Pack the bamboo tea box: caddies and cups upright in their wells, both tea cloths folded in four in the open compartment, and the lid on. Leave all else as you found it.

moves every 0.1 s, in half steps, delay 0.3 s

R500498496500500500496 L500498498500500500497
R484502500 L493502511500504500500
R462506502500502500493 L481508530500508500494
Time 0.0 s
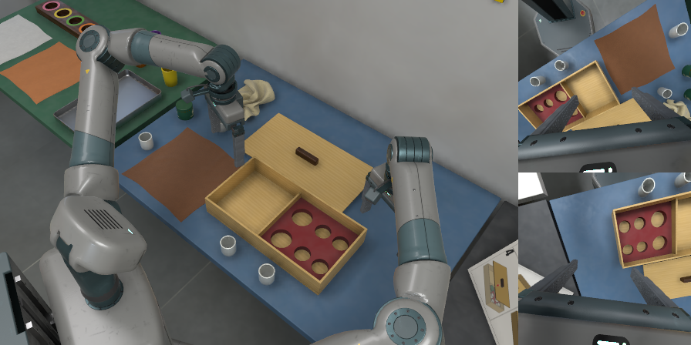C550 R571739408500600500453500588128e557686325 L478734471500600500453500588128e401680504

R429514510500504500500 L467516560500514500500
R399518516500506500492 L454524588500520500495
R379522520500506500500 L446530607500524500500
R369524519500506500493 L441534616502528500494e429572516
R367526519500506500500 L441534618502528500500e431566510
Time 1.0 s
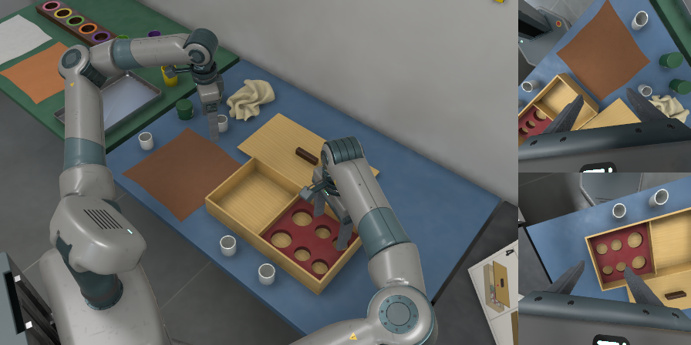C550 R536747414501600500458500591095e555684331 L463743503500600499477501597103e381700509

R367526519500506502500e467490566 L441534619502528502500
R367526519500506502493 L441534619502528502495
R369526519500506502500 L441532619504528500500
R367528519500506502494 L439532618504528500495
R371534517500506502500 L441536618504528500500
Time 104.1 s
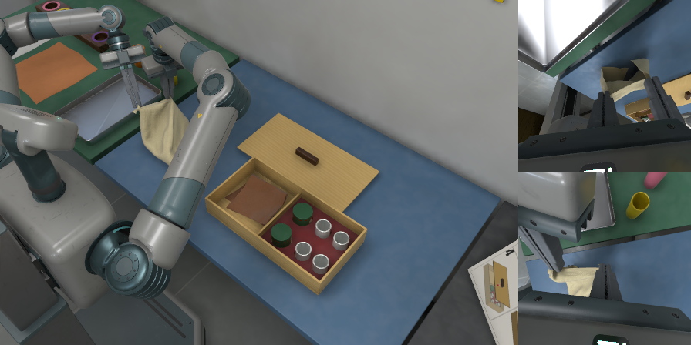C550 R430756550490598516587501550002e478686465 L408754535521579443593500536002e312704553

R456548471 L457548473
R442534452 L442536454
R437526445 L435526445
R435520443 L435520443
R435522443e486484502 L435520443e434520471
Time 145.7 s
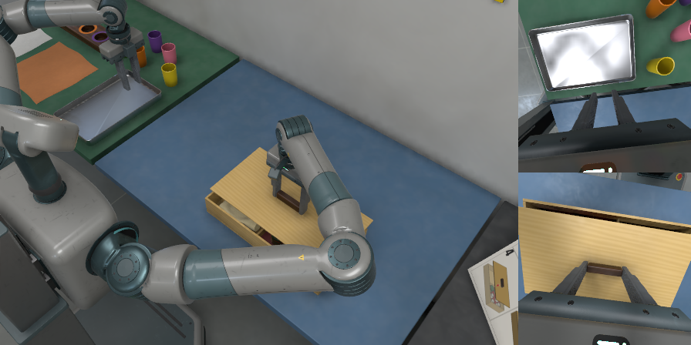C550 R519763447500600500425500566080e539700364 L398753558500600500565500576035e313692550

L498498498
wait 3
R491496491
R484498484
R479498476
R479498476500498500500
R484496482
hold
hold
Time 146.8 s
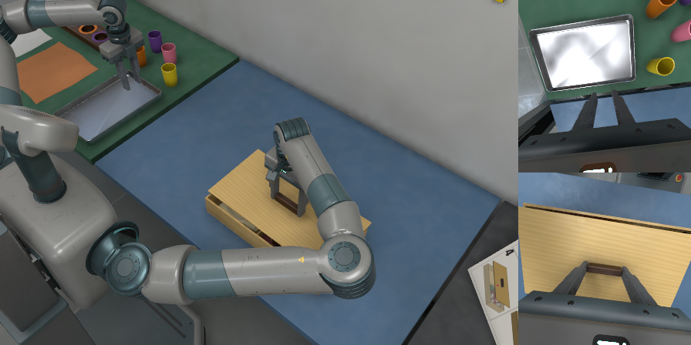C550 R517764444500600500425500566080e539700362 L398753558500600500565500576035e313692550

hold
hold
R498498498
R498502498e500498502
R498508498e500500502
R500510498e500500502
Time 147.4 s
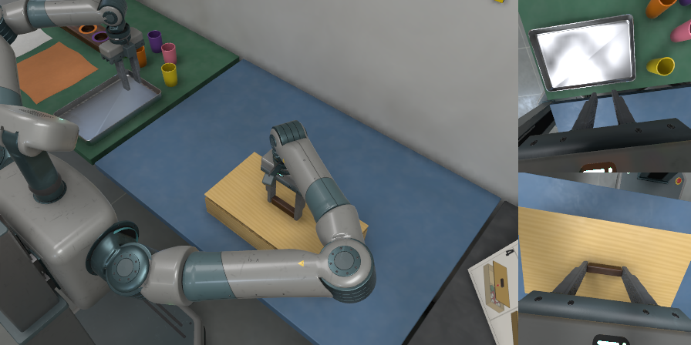C550 R516764443500600500425500566080e539700361 L398753558500600500565500576035e313692550

R500510498
R500510500
R498508498
R498504498
hold
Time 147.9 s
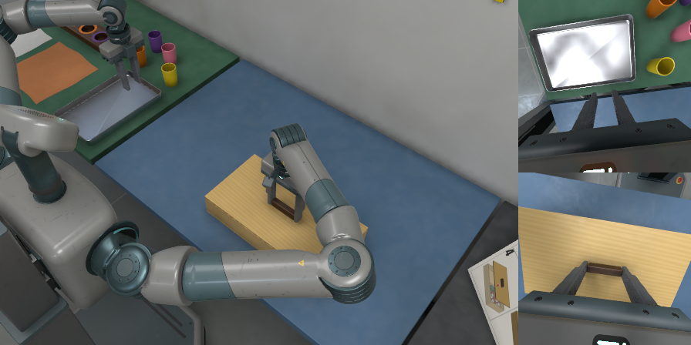C550 R516767443500600500425500566080e539701361 L398753558500600500565500576035e313692550

R498496498
hold
hold
hold
hold
hold
R498498500500500500518
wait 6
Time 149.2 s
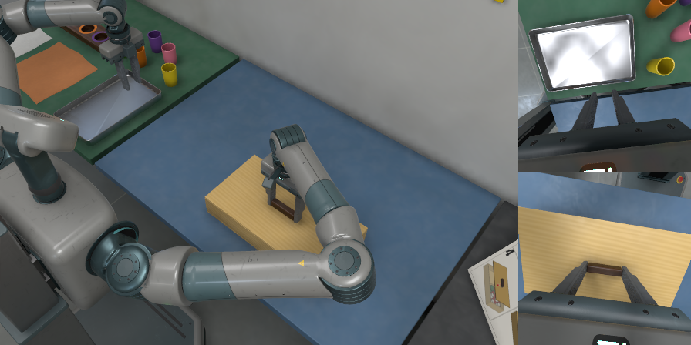C550 R516767443500600500425500566080e539701361 L398753558500600501565500576035e313692550

hold
R498494496
R495476494
R493454491
R491424489
R488404485
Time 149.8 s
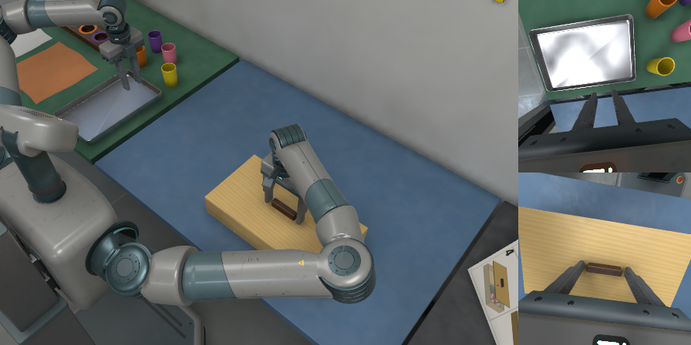C550 R516765443500600500425500566098e539701361 L398753558500600500565500576035e313692550

R486392483e485452496
R486394483
R488408485
R491432489
R495460494
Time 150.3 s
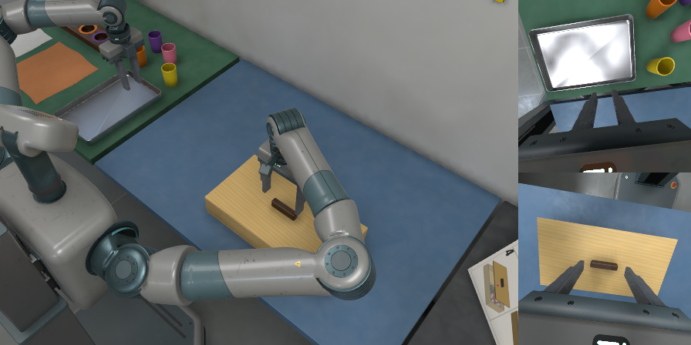C550 R514748440500600500425500566098e537693360 L398753558500600500565500576035e313692550

R498482496
hold
hold
R498498498
hold
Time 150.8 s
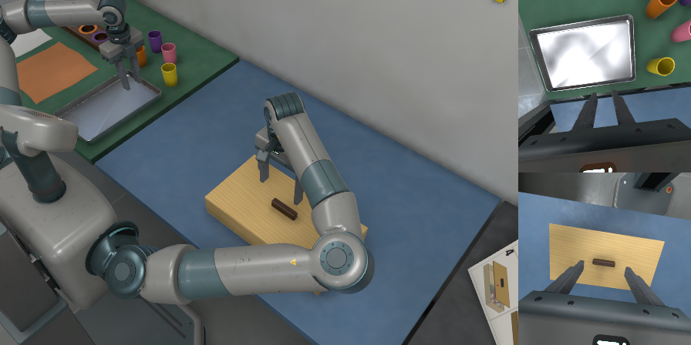C550 R513739439500600500425500566098e536690360 L398753558500600500565500576035e313692550

hold
hold
hold
hold
hold
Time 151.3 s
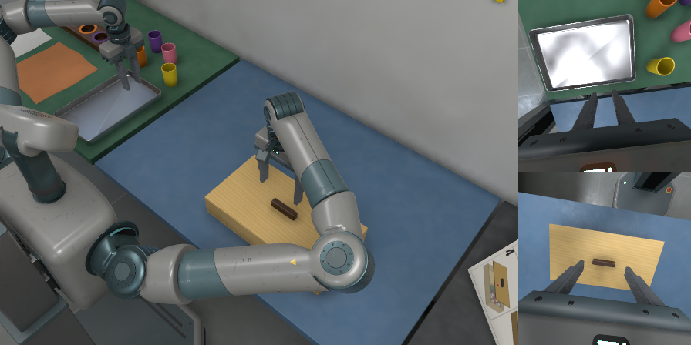C550 R513739439500600500425500566098e536690360 L398753558500600500565500576035e313692550

hold
hold
hold
hold
hold
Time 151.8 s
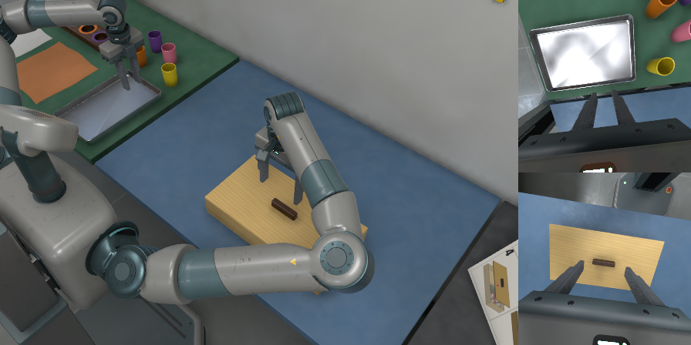C550 R513739439500600500425500566098e536690360 L398753558500600500565500576035e313692550

done
